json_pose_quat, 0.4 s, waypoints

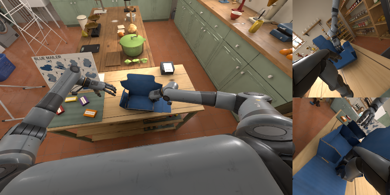R 492 -122 799, 12 -3 -99, 25 97 0, 0, tips 16 36 123, 24 48 124, 6 49 124, -13 50 120. L 538 220 897, -3 -24 -97, 12 96 -24, 96, tips 17 13 122, 29 -106 124, 6 -107 124, -18 -107 121. Head -8 59. Camera 114 -9 1493, 51 -7 -85, -14 -99 0
{"right": {"position": [0.492, -0.122, 0.799], "rotation": [0.063, 0.124, 0.990, -0.009], "gripper": 0.000, "thumb": [0.016, 0.036, 0.123], "index": [0.024, 0.048, 0.124], "middle": [0.006, 0.049, 0.124], "ring": [-0.013, 0.050, 0.120]}, "left": {"position": [0.538, 0.220, 0.897], "rotation": [0.007, -0.060, -0.991, 0.121], "gripper": 0.096, "thumb": [0.017, 0.013, 0.122], "index": [0.029, -0.106, 0.124], "middle": [0.006, -0.107, 0.124], "ring": [-0.018, -0.107, 0.121]}, "head": [-0.140, 1.027]}

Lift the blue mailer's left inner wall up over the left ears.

{"right": {"position": [0.491, -0.125, 0.787], "rotation": [0.061, 0.124, 0.990, -0.013], "thumb": [0.023, 0.074, 0.102], "index": [0.022, 0.027, 0.112], "middle": [0.006, 0.039, 0.117], "ring": [-0.013, 0.048, 0.119]}, "left": {"position": [0.540, 0.221, 0.880], "rotation": [0.012, -0.059, -0.988, 0.145], "gripper": 0.063, "thumb": [0.017, -0.009, 0.124], "index": [0.027, -0.084, 0.125], "middle": [0.006, -0.088, 0.124], "ring": [-0.016, -0.089, 0.121]}}
